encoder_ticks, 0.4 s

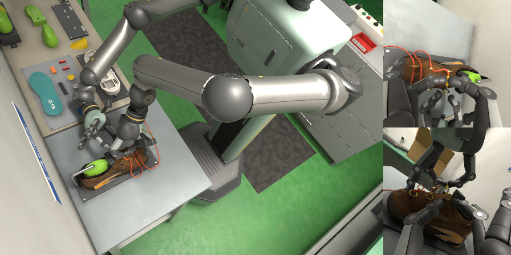R joints 49 32 -78 57 -15 68 90, 591 -43 927, -1 100 10, 74 -6 67, 13, tips 0 -16 145, 23 102 129, 0 15 147, -23 102 129. L joints 104 -9 -123 87 -77 -9 14, 579 18 946, 44 32 -84, 88 6 48, 0, tips 0 11 128, 23 -85 142, 0 -7 130, -23 -85 142. Torso joints 778. Base. Camera 713 323 1779, -41 -30 -86, -82 54 20
2611,2413,1156,2698,1877,2825,3068,13,0,-16,145,23,102,129,0,15,147,-23,102,129,3232,1944,645,3036,1173,1945,2205,0,0,11,128,23,-85,142,0,-7,130,-23,-85,142,778,0,0,2048

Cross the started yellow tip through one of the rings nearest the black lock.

2676,2392,1082,2659,1854,2863,3061,13,0,-15,145,23,102,129,0,16,146,-23,102,129,3235,1950,645,2997,1195,2023,2239,0,0,8,127,23,-84,142,0,-4,128,-23,-85,142,778,0,0,2048
